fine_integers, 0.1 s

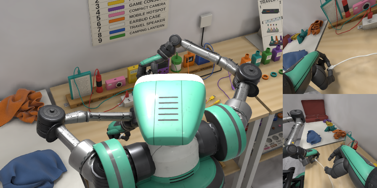R 478 -103 240, -50 35 -79, 57 82 0, 11, tips 15 28 124, 15 66 125, 7 43 74, -10 40 66, -21 39 60. L 396 52 46, -2 -6 -100, -78 -63 6, 1, tips 18 -34 106, 20 -57 108, 7 -44 67, -10 -40 59, -21 -40 54. Base. Camera -658 431 1324, 67 -31 -67, -41 -91 1
47791,-10271,23972,-7539,-23816,-2533,1137,1513,2804,12428,1539,6556,12540,657,4327,7372,-972,4011,6604,-2114,3914,5985,39600,5225,4578,27776,-13213,65,139,1789,-3406,10603,1951,-5723,10769,665,-4367,6675,-982,-4009,5946,-2120,-3991,5390,0,0,0

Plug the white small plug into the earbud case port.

46869,-8837,25233,-7534,-23823,-2537,1162,1511,2812,12429,1526,6530,12537,614,4338,7363,-977,4009,6613,-2091,3867,6009,40409,4357,6990,25827,-12989,216,0,1884,-4281,10167,2048,-4862,10299,664,-4364,6476,-985,-4122,5731,-2086,-4005,5258,2,21,-2
